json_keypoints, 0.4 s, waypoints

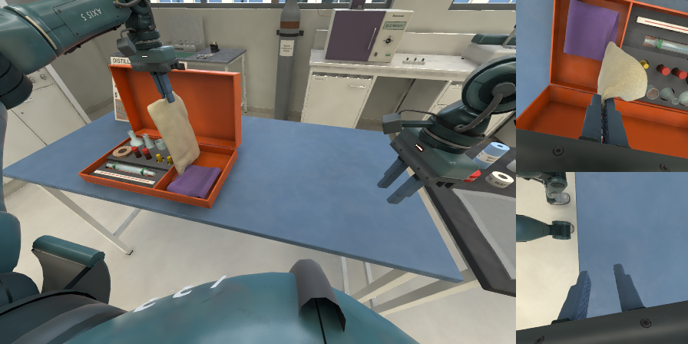R 405 -189 178, -3 14 -99, 97 23 0, 31. L 549 399 259, -1 -5 -100, 2 100 -5, 4. Base. Head 14 44. Camera 109 20 459, 70 17 -69, 24 -97 0
{"right": {"points": [408.2, -205.2, 296.9, 379.9, -194.5, 178.0, 429.5, -182.7, 178.2]}, "left": {"points": [550.0, 405.2, 378.4, 548.8, 410.7, 257.9, 548.3, 386.8, 259.2]}, "base": [0.0, 0.0, 0.000], "head": [0.245, 0.768]}

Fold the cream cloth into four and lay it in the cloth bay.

{"right": {"points": [408.1, -205.3, 296.7, 379.7, -194.6, 177.8, 429.4, -182.8, 178.0]}, "left": {"points": [549.5, 376.8, 366.6, 548.2, 383.0, 246.1, 547.7, 357.1, 247.6]}, "base": [0.1, 0.0, 0.000], "head": [0.244, 0.768]}
